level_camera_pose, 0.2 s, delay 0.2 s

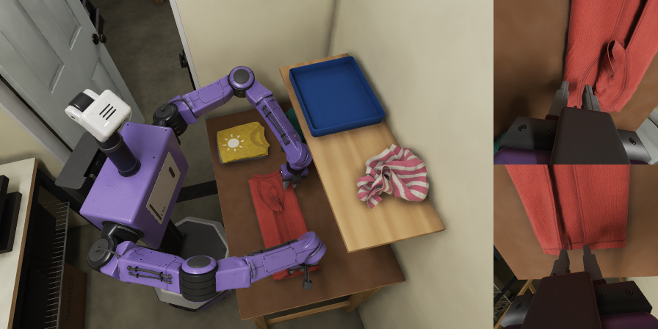R 73 1166 289, -14 99 -3, 97 14 20, 27. L 72 1165 614, -14 99 -3, -97 -14 -21, 27. Base. Camera 1223, -7 85 52, 100 8 0
R518791322486599497597514520027 L518791403486599497403486479027 B500500500

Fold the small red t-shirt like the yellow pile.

L518791404 B500500472
